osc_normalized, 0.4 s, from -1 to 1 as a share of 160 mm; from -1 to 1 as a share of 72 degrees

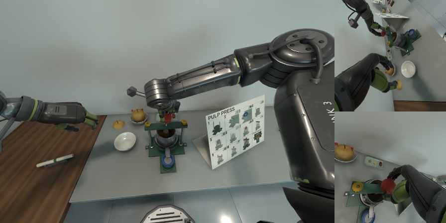R 462 -28 257, 0 1 -100, 90 -43 0, 44, tips 15 17 125, 24 75 125, 7 76 125, -10 43 56, -22 42 51. L 399 285 292, 33 9 -94, -26 97 0, 42, tips 16 -18 124, 24 -75 125, 7 -75 125, -10 -40 66, -22 -39 60. Base. Camera 105 -4 625, 73 -6 -68, -8 -100 0

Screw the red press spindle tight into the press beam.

[0.004, -0.002, 0.002, 0.000, -0.001, -0.647, 0.39, 0.007, -0.001, -0.006, 0.000, 0.000, 0.000, 0.000, 0.000, 0.000, 0.000, 0.000, 0.000, 0.000, 0.000, 0.000, 0.000, 0.000, 0.000, 0.000, 0.000, 0.000, 0.12, 0.000, 0.000, 0.000, 0.000, 0.000, 0.000, 0.000, 0.000, 0.000, 0.000, 0.000, 0.000, 0.000, 0.000, 0.000, 0.000, 0.000, 0.000]
